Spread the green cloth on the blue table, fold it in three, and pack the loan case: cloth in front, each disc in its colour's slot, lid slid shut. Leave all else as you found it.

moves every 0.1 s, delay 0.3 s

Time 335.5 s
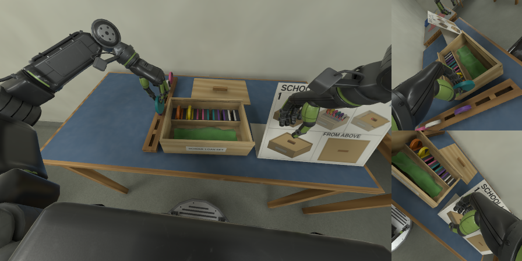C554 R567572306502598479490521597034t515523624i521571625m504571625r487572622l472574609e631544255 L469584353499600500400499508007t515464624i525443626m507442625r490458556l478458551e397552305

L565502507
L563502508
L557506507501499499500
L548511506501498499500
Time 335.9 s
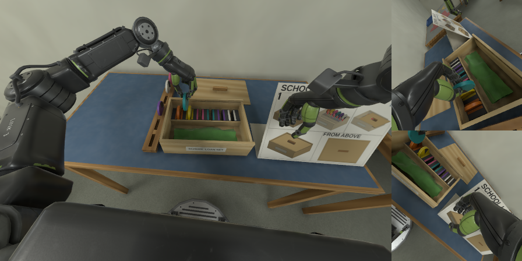C554 R567572306502598479490521597034t515523624i521571625m504571625r487572622l472574609e630544255 L501585357499600499400499506007t515464624i525443626m507442625r490457556l478458551e416550316

L532520504e527505506
L516527502
L504524501
L500517500
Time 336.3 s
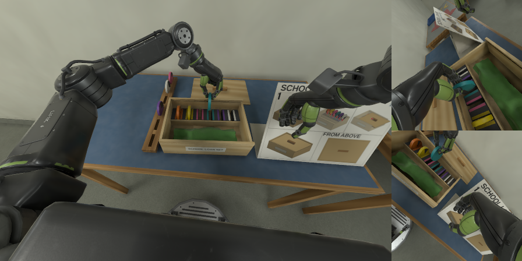C554 R567572306502598479490521597034t515523624i521571625m504571625r487572622l472574609e630544255 L519591360499600500400499504007t515464624i525443626m507442625r490457556l478458551e433551321

L499508500
L499502499
Lt504480492
hold
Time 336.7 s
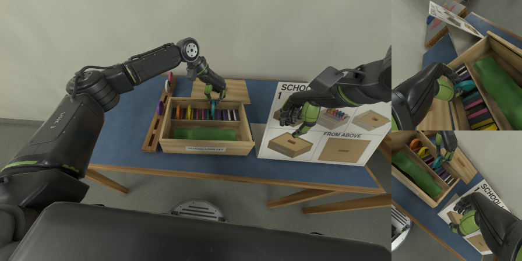C554 R567572306502598479490521597034t515523624i521571625m504571625r487572622l472574609e630544255 L520597360500600500400500504007t515464624i525443626m507442625r490457556l478458551e434555321

hold
hold
L498499499
hold
